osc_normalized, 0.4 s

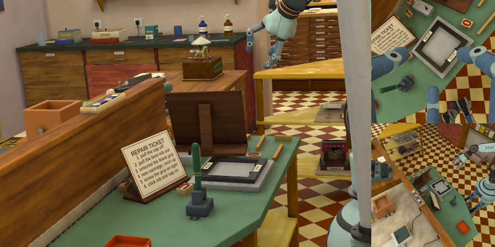R 393 -212 398, 60 -12 -79, -75 -43 -51, 66, tips 0 -41 147, 35 21 147, -35 21 147. Base. Camera -427 1175 650, 61 -75 -26, -79 -61 -8

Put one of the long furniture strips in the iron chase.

[0.000, 0.000, 0.000, 0.000, 0.000, 0.000, 0.07, 0.000, 0.000, 0.000, 0.000, 0.000, 0.000, 0.000, 0.000, 0.000, 0.131, -0.392, 0.114]
